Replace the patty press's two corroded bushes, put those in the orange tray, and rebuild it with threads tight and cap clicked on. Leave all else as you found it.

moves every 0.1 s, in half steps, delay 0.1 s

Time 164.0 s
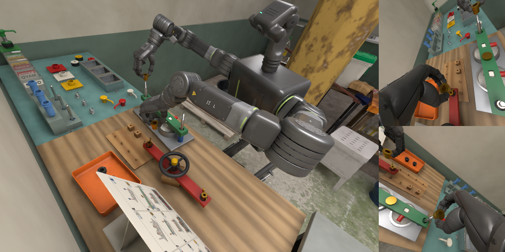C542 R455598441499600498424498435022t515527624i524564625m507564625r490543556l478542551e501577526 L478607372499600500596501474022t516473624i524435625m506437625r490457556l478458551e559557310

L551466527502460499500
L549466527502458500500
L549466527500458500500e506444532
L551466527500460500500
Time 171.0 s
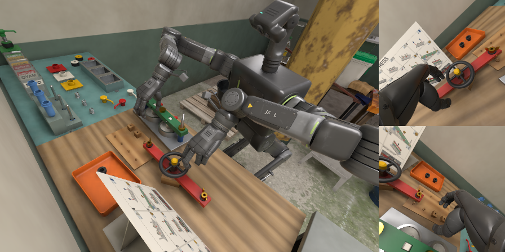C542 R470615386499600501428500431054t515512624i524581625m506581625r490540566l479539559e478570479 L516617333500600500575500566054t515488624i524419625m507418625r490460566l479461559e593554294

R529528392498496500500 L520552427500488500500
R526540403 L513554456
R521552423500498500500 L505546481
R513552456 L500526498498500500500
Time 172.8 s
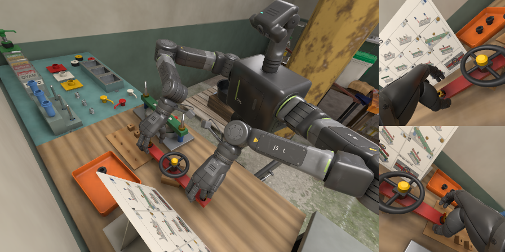C542 R476630361500600501430500429054t515512624i524581625m506581625r490540566l479539559e477576457 L519630320500600500570500571054t515488624i524419625m507418625r490460566l479461559e598562290

R501504502498500500500t500501500i500499500m500499500 L501504504t500499500i500501500m500501500
R501510502 L500510506
R501518504 L500518506
R501520504 L499520506
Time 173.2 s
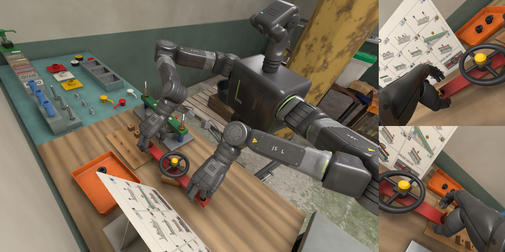C542 R476632362500600500430500429052t515513624i524580625m506580625r490540566l479539559e477577457 L519632320500600500570500571053t515487624i524419625m506419625r490460566l479461559e597563290

R501522502 L499522504
R501520502 L501522504
R501516502 L501516502
R501512502 L501512502e493498502
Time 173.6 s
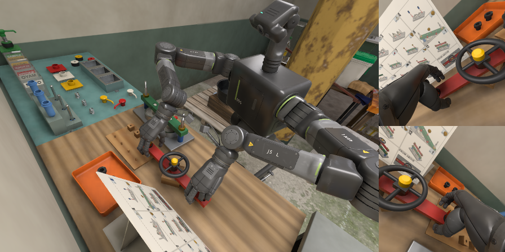C542 R477637362500600500430500429052t515513624i524580625m506580625r490540566l479539559e476580457 L519637321500600500570500571053t515487624i524419625m506419625r490460566l479461559e595565290

R501506502 Le495494503
L500500502
hold
Rt500503500i500497500m500497500 L501498502500498500500t500497500i500503500m500503500
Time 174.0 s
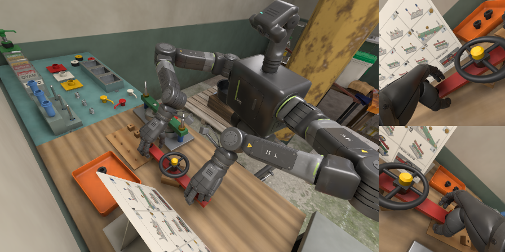C542 R477638362500600500430500429052t515513624i524580625m506580625r490540566l479539559e476580457 L519638321500600500570500571053t515487624i524419625m506419625r490460566l479461559e595564290

Rt500505500i500495500m500495500 L501498502t500495500i500505500m500505500
Ri500495500m500495500 Li500505500m500505500
Rt500504500i500495500m500495500 Lt500496500i500505500m500505500
Rt500504500i500495500m500495500 Lt500496500i500505500m500505500
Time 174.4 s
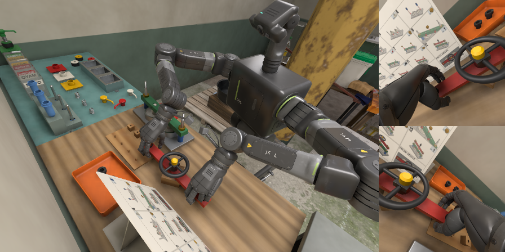C542 R477638362500600500430500429042t515518624i524575625m506574625r490540566l479539559e476580457 L519638321500600500570500572042t515482624i524425625m506425625r490460566l479461559e594564290

Rt500504500i500495500m500495500 Lt500496500i500505500m500505500
Rt500504500i500495500m500495500 Lt500496500i500505500m500505500
Rt500504500i500494500m500495500 Lt500496500i500505500m500505500
Rt499500500i500499500m500499500 Lt500499500i500501500m500501500
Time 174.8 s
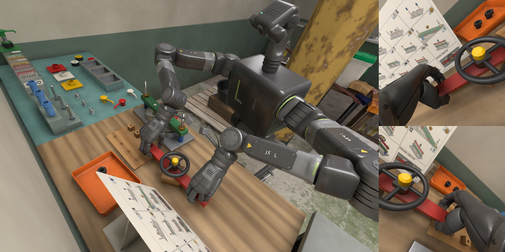C542 R477638362500600500430500429033t515521625i524569626m506569626r490540566l479539559e476580457 L519638320500600500570500572034t515479625i524431626m506430626r490460566l479461559e594564290

Rt501513497i499494498m500494497r500500499l500500499 Lt501487497i499506498m500506497r500500498l500499499
Rt502527492i498488496m500488495r500500497l500500497 Lt502473492i498512496m499512495r500500497l500500497
Rt504535487i498483494m499484493 Lt503465488i498517495m499516494l501500497
Rt503534488r500500497l501500497 Lt503467488r500500497l501499497
Ri497482495m499482493r500500497l501501498 Lt504466488i498518495m499517494r500500497l501499498
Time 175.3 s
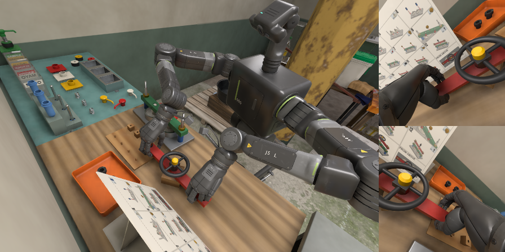C542 R477638362500600500430500429030t515524624i524568625m506569625r490540563l479539556e476580457 L519638321500600500570500572030t515476624i524431625m506431625r490460563l479461556e594565290

Ri497482495r500500497l501501498 Lr500500497l500500498
Rr500500497l500500498 Lr500500497l500500498
hold
Rm499483493r500501497l500500498 Lt504466487m500517493r500499497l500499498
hold
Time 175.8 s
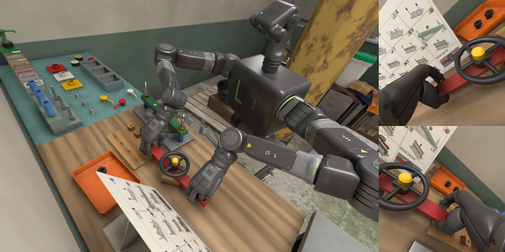C542 R477638362500600500430500429030t515523624i523568625m506568625r491540559l479540554e476580457 L519638321500600500570500572030t515476624i523431625m506431625r490460559l479460553e594565290

hold
Rt504534487r499501499l500501499 Lr499499498l500499499
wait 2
Rr500501499l500501499
L501496502
R500492502 L501492502
R500486502 L501486502
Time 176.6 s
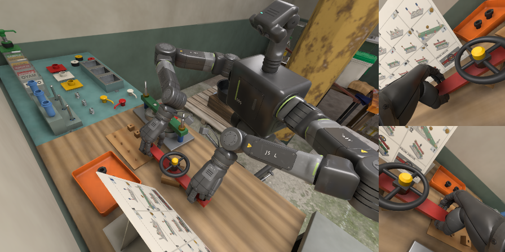C542 R477638362500600500430500429030t515524624i523568625m506568625r490542556l478542551e476580457 L519638321500600500570500572030t515476624i523431625m507431625r490458556l478458551e595564290

R501480502 L501480502
R501478504 L501478502
R501484504 L501484502
R501488502 L501488502
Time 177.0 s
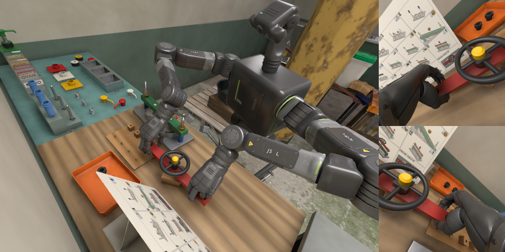C542 R477635362500600500430500429030t515524624i523568625m506568625r490542556l478542551e476579457 L519635321500600500570500572030t515476624i523431625m507431625r490458556l478458551e595564290

R500492502500500500500
hold
hold
R501480504 L501480502
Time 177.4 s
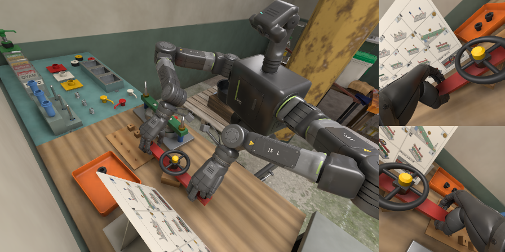C542 R477635362500600500430500429030t515524624i523568625m506568625r490542556l478542551e476579457 L519635321500600500570500572030t515476624i523431625m507431625r490458556l478458551e596563290

R501462504 L501462502
R501448504 L501448502
R500448508 L500448508
R496456524 L495454521
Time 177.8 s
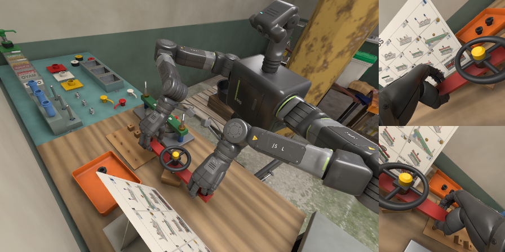C542 R477627362500600500430500429030t515524624i523568625m506568625r490542556l478542551e477575458 L519627321500600500570500572030t515476624i523431625m507431625r490458556l478458551e597561291

R491458543 L490458539500502500500
R486460565500502500500 L485458560e457460524
R483454578500504500500 L481454576500504500500e444452534
R481450586 L477450583e439450538
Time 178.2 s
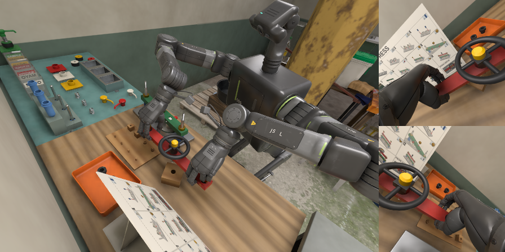C542 R474620372500600500429500429030t515524624i523568625m506568625r490542556l478542551e477571469 L516620331500600501571500571030t515476624i523431625m507431625r490458556l478458551e590554295

R482446590500504500500 L477448583500502500500e437454544
R482448588 L479448583500502500500e438456549
R482448588 L479448583e444454552
R482448588502504499500 L479448583500504500500
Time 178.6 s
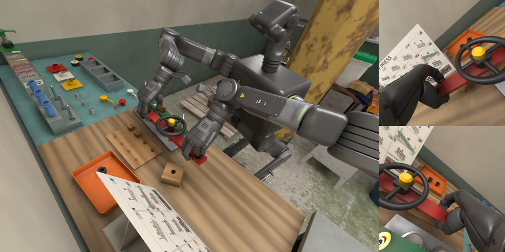C542 R470610389500600500428500430030t515524624i523568625m506568625r490542556l478542551e479569486 L511610347500600500572500570030t515476624i523431625m507431625r490458556l478458551e578545304

R482450588t503533488r500501500 L477450583
R482452588 L477454583502504499500t502467487r500499500
R482458590500504500500 L479458585
R481466594e536506577 L478466589502504500500e450472568
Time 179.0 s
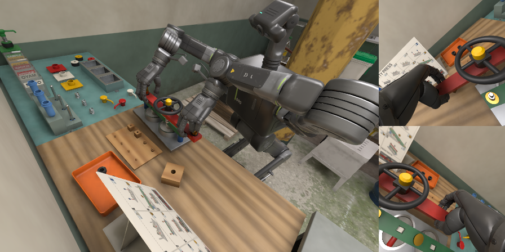C542 R466602407501600500427501432030t515523624i523568625m506568625r490543556l478542551e485569501 L506602363501600501573499568030t515476624i523431625m507431625r490457556l478458551e568538315

R480474596502504500500e541510576 L477476591e449474574
R480484596502504499500e544516573 L475486591500504500500e448482576
R481490594 L476490587e449490574
R484494582 L481496576e457496566
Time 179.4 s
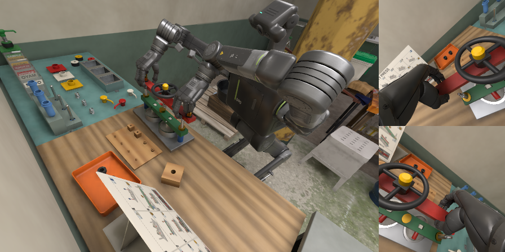C542 R462599426502600501425502434030t515523624i523568625m506568625r490543556l478542551e493572516 L501599382501600501575499566030t515476624i523431625m507431625r490457556l478458551e558534330

R488496565502502500500 L485498562502502500500e466500553
R491506543 L490510539e475504535
R497514522 L495516519
R500512508 L501514504
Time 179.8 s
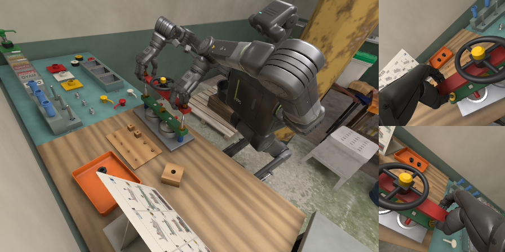C542 R459601436502600501425502434030t515523624i523568625m506568625r490543556l478542551e498575523 L498601391501600501576498565030t515476624i523431625m507431625r490457556l478458551e552534338

hold
hold
hold
R504502499500502502500 L503502495
R505508497 L504508493
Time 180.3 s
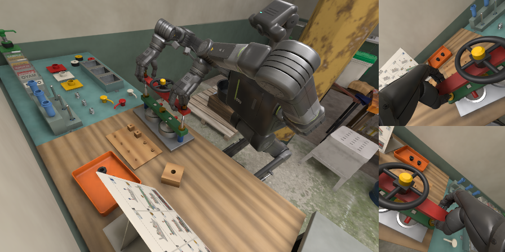C542 R459602436502600501425502434030t515523624i523568625m506568625r490543556l478542551e499576524 L498602392501600502576498565030t515476624i523431625m507431625r490457556l478458551e552535338

R505514497 L504514493498502500500
R503516497 L503516495
R502518499 L505520497500500500500
R502518499t502533488i498482494 L503520497
